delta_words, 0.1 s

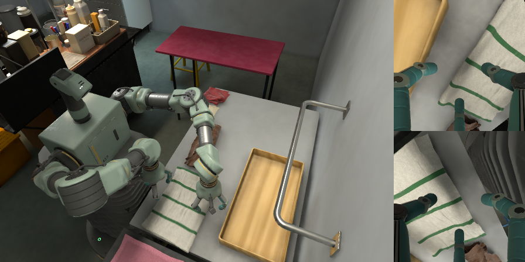R -197 898 537, 0 100 0, -10 0 99, 79, tips 0 -48 147, 41 24 147, -41 23 147. L 7 898 465, 0 100 0, -81 0 -59, 79, tips 0 47 147, 41 -24 146, -41 -23 146. Base. Camera 1769, -3 73 68, 100 4 0

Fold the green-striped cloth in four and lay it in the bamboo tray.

R right 4 down 19 away 4 cw 1 open 1t500500500i500500500m500500500 L left 3 down 18 near 2 tipaway 0 open 1t500500500i500500500m500500500 B500500500
